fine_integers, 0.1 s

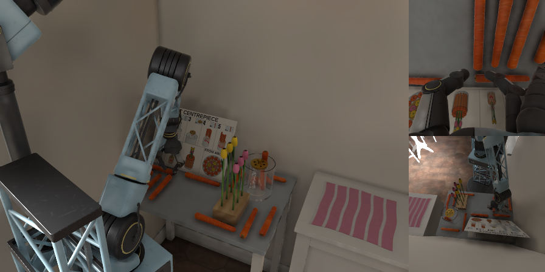R 593 357 813, -1 3 -100, -28 96 3, 33, tips 0 -29 176, 30 124 157, 0 27 178, -30 122 159. Base. Camera -316 -678 1806, 64 57 -51, 68 -74 2
59282,35662,81287,4441,-31079,-503,3298,0,-2917,17582,3035,12433,15738,0,2711,17844,-3034,12240,15909,0,0,0

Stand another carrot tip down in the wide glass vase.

59150,35706,80269,4576,-31057,-500,3300,0,-2901,17576,3034,12454,15730,0,2701,17850,-3034,12492,15671,1,0,1
